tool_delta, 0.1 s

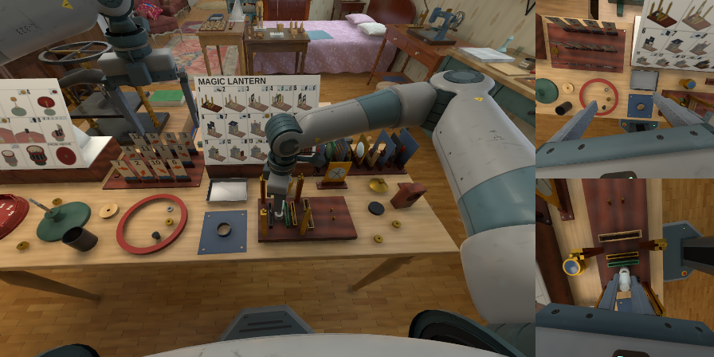R 38 507 328, 1 100 0, -22 0 -97, 25. L -258 296 431, 0 100 0, 97 0 25, 128. Base. Camera 605, 0 76 65, 100 0 0

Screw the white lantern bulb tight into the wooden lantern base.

R499499504500499500496 L500500500500500500500 B500500500
